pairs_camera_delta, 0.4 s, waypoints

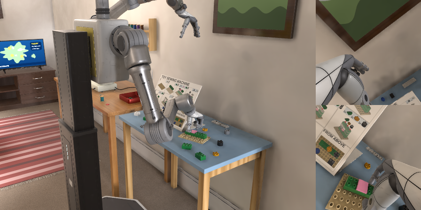R 204 146 1634, -2 93 35, 75 -22 62, 25, tips 15 22 121, 17 79 123, 7 48 72, -11 45 64. L 191 -414 1703, 0 95 31, -83 17 -53, 104, tips 9 10 133, 25 -112 135, 6 -113 135, -11 -113 131. Base. Camera 687, -1 -95 -31

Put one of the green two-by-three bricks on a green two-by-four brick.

R: position x=-47 y=+41 z=-126 rotation rx=-2.3 ry=-25.1 rz=-10.3 grip=+3 thumb thumb_x=+0 thumb_y=-2 thumb_z=+1 index index_x=+0 index_y=+3 index_z=+0 middle middle_x=+0 middle_y=-1 middle_z=+8 ring ring_x=+0 ring_y=-1 ring_z=+7 | L: position x=+1 y=+0 z=-2 rotation rx=+0.1 ry=+0.0 rz=+0.0 | base forward=+0 left=+0 turn_left=+0.0
